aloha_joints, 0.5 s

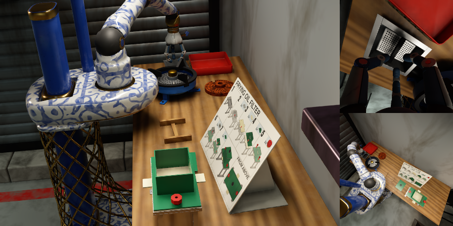R joints -69 70 -12 54 14 58 142, 335 552 81, -1 0 -100, 9 -100 0, 36, tips 0 -26 147, 22 13 147, -22 13 147. Torso joints 592. Base. Camera 212 -1577 939, 3 87 -49, 100 -7 -6
[-1.197, 1.214, -0.206, 0.945, 0.239, 1.010, 2.476, 0.25, 0.000, -0.026, 0.147, 0.022, 0.013, 0.147, -0.022, 0.013, 0.147, 0.592, 0.000, 0.000, 0.000]

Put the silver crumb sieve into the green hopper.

[-1.177, 1.306, -0.195, 0.890, 0.249, 0.970, 2.464, 0.26, 0.000, -0.026, 0.147, 0.022, 0.013, 0.147, -0.023, 0.013, 0.147, 0.592, 0.000, 0.000, 0.000]
